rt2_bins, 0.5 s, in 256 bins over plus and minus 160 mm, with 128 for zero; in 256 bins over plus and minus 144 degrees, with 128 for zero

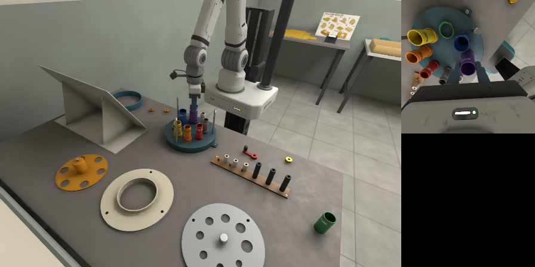R 387 -4 114, 0 0 -100, -76 -64 0, 35. Base. Camera 989 458 578, -64 -44 -63, -60 80 5

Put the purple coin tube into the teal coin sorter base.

0 129 128 122 128 128 128 254 128 128 128
